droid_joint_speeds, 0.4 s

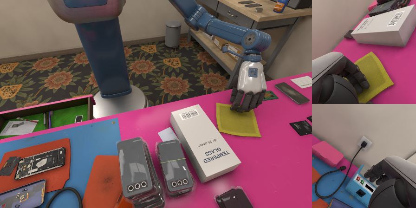R joints 36 38 -24 118 30 -93 35, 747 -273 1023, 10 0 -100, 100 1 10, 136, tips 21 -16 175, 30 148 177, 6 149 178, -18 150 173, -40 147 146. L joints -1 45 10 94 66 -65 -33, 644 566 784, 4 -3 -100, -90 44 -5, 33, tips 21 -39 177, 30 -93 178, 6 -94 178, -18 -95 173, -39 -97 155. Torso joints 404. Camera 1014 84 1327, -64 17 -75, 27 96 -1

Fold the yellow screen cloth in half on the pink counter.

[0.00, 0.00, 0.00, 0.00, 0.00, 0.00, 0.00, 0.00, 0.000, 0.000, 0.000, 0.000, 0.000, 0.000, 0.000, 0.000, 0.000, 0.000, 0.000, 0.000, 0.000, 0.000, 0.000, 0.00, -0.01, -0.01, -0.01, -0.01, 0.01, -0.01, 0.76, 0.000, 0.000, 0.000, 0.000, 0.000, 0.000, 0.000, 0.000, 0.000, 0.000, 0.000, 0.000, 0.000, 0.000, 0.000, 0.000]
